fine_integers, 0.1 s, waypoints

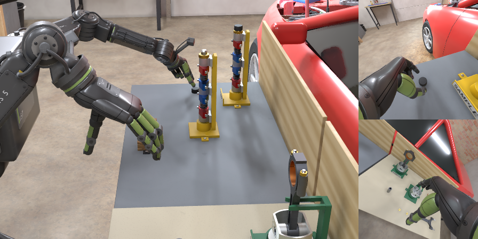R 398 -446 379, 0 0 -100, 100 0 0, 96, tips 15 -12 123, 21 106 124, 4 106 125, -13 107 122, -28 104 102. L 569 621 54, 50 1 -87, 2 -100 0, 30, tips 15 -16 125, 15 -78 126, 6 -43 74, -9 -41 66, -21 -39 59. Base. Camera 486 -1194 816, 1 89 -46, 100 -2 -2
39806,-44578,37923,-22196,-22195,17,9600,1493,-1207,12305,2112,10566,12423,394,10633,12532,-1255,10670,12162,-2815,10437,10222,56866,62120,5350,-30345,-243,-8039,2968,1522,-1591,12474,1505,-7773,12584,602,-4345,7406,-948,-4050,6629,-2107,-3891,5943,0,0,0

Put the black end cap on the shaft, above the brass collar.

39745,-44622,37926,-22200,-22198,5,9600,1492,-1200,12307,2113,10562,12425,393,10631,12533,-1256,10666,12164,-2816,10434,10224,57070,62316,4546,-30347,-246,-8033,2922,1525,-1879,12474,1503,-7481,12584,598,-4346,7417,-951,-4054,6645,-2147,-3918,5857,39,4,2
